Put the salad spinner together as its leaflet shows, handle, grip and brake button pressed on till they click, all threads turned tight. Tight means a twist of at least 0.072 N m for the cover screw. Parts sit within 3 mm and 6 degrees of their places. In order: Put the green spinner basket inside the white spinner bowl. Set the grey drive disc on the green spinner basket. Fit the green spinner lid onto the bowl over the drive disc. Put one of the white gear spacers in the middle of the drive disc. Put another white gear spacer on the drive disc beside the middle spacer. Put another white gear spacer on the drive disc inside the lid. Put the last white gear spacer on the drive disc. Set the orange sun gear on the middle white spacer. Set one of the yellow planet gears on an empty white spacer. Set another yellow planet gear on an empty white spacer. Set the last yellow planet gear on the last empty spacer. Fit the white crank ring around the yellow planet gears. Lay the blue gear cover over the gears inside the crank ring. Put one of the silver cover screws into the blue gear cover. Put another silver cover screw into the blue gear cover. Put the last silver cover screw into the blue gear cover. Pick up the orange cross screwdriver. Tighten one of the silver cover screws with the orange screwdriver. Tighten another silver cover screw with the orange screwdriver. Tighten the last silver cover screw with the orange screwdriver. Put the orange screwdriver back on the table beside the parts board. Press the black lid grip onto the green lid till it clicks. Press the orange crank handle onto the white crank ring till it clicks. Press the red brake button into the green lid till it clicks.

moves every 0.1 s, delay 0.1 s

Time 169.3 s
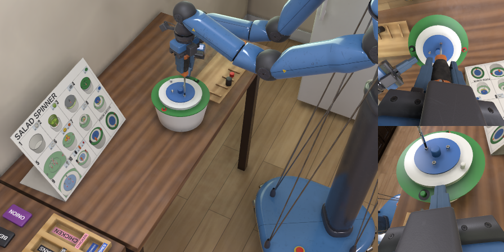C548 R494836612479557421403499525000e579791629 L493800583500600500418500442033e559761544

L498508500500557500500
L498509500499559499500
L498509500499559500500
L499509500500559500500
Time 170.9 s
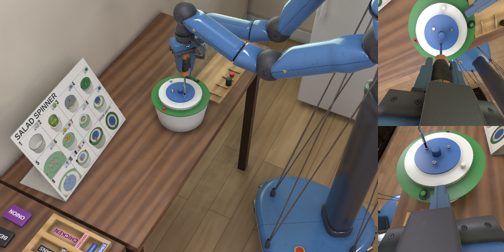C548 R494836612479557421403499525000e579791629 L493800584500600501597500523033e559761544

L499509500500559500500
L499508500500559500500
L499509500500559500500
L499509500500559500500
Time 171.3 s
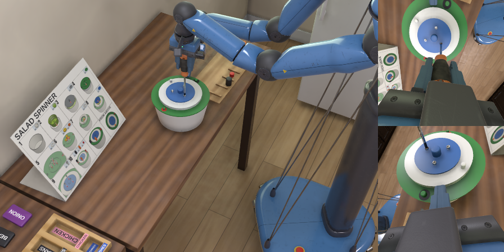C548 R494836612479557421403499525000e579791629 L493801584500600501580500440033e559761544

L499509500500560500500
L499509500500560500500
L499509500500559500500
L499509500500555500500
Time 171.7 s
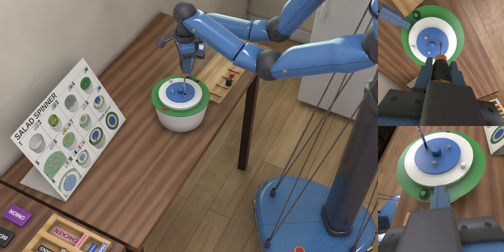C548 R494836612479557421403499525000e579791629 L493801584500600500514500401033e559761544

L499508500500535500500
hold
hold
hold
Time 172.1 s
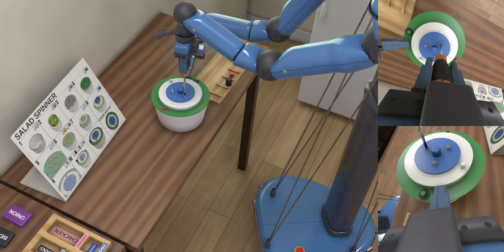C548 R494836612479557421403499525000e579791629 L493801583500600500473500404033e559761544

L499501500
L499495500500498499500
L498494500500485499500
L499495501500469500500
L500498500500456500500
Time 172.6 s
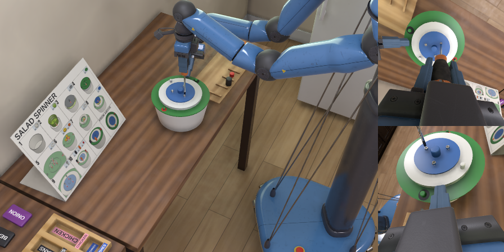C548 R494836612479557420403499525000e579791629 L493799583500600500489500401033e559761544

L499499500500448500500
L499499500500444499500
L499499500500442499500
L499500500499442500500
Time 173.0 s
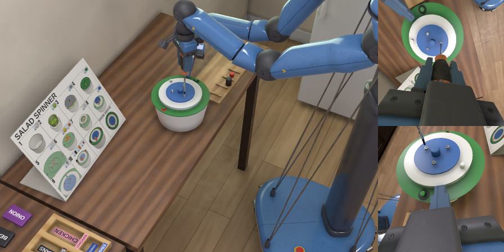C548 R494836612479557420403499525000e579791629 L493798583500600501554500416033e559761544

L499500500499442500500
L500500500500443500500
L500500500500443500500
L500500500500442499500
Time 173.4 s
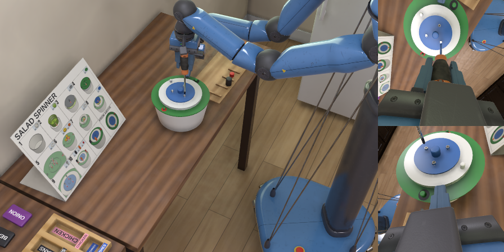C548 R494836612479557420403499525000e579791629 L493798583500600500599500488033e559761544

L499499500500442499500
L499499500500443500500
L499500500500443500500
L500500500500442500500
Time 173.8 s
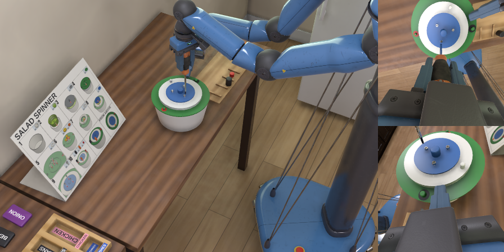C548 R494836612479557420403499525000e579791629 L493798583500600500565500576033e559761544

L499500500500442500500
L499500500500442500500
L499500500500443499500
L500500500500443499500
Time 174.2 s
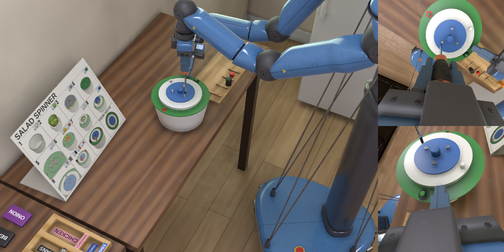C548 R494836612479557420403499525000e579791629 L493798583500600500494500600033e559761544

L500500500500443500500
L499500500500443500500
L499500500500442500500
L499499500500442500500
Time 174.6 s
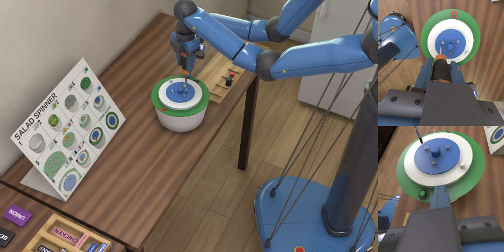C548 R494836612479557420403499525000e579791629 L493797583501600500414500551033e559761544

L499500500500442500500
L499500500500443500500
L499500500500445500500
L500500500500454500500
